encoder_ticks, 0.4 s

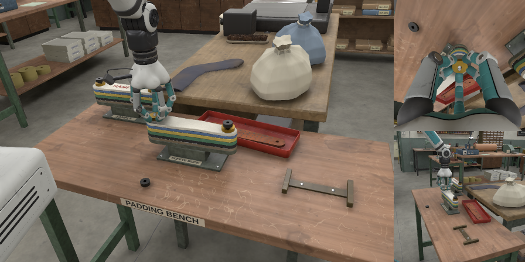R joints 12 40 101 0 39 17, 592 -110 924, 0 0 -100, 88 -48 0, 29, tips 0 -21 147, 22 -8 146, 14 19 147, -14 18 147, -21 -6 146. Torso joints 753. Base. Camera -136 -369 1333, 83 17 -53, 16 -99 -6
2181,2504,3196,2047,2491,2239,29,0,-21,147,22,-8,146,14,19,147,-14,18,147,-21,-6,146,753,0,0,2048

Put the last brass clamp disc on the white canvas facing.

2182,2493,3199,2046,2500,2220,38,0,-28,147,27,-9,146,17,23,147,-17,23,147,-27,-8,146,753,0,0,2048
